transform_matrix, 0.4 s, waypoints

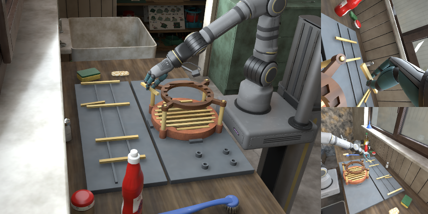R 508 45 188, 29 -30 -91, 91 38 17, 2, tips 13 27 105, 13 48 106, 5 37 57. Base. Camera 793 1138 779, -25 -82 -51, -97 25 6
matrix: -0.292 0.911 0.291 0.508 0.874 0.377 -0.305 0.045 -0.388 0.166 -0.907 0.188; gripper: 0.002; thumb: 0.013 0.027 0.105; index: 0.013 0.048 0.106; middle: 0.005 0.037 0.057
base: 0.000 0.000 0.000

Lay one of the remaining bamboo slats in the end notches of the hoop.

matrix: 0.157 0.977 0.144 0.463 0.908 -0.085 -0.410 0.008 -0.389 0.195 -0.901 0.194; gripper: 0.001; thumb: 0.013 0.035 0.103; index: 0.014 0.041 0.104
